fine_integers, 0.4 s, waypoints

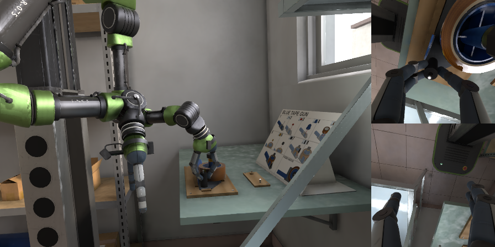R 182 -220 107, 0 0 -100, -26 96 0, 126, tips 0 -75 146, 12 74 147, -12 74 147. L 378 38 61, -7 -3 -100, 96 27 -7, 17, tips 0 16 145, 12 -18 146, -12 -18 146. Base. Camera 297 -811 338, 3 99 -10, 100 -3 -6
18176,-22039,10652,-4188,31126,11,12610,0,-7485,14559,1152,7365,14673,-1151,7364,14673,37762,3753,6064,-18737,-24754,1048,1710,0,1584,14523,1151,-1824,14628,-1152,-1846,14647,0,0,0

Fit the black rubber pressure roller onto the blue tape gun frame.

18166,-22032,10660,-4190,31136,11,12610,0,-7483,14560,1151,7360,14675,-1152,7360,14675,38057,3587,9080,-18842,-24673,1044,2917,0,2369,14533,1151,-2565,14642,-1152,-2594,14664,-13,1,0
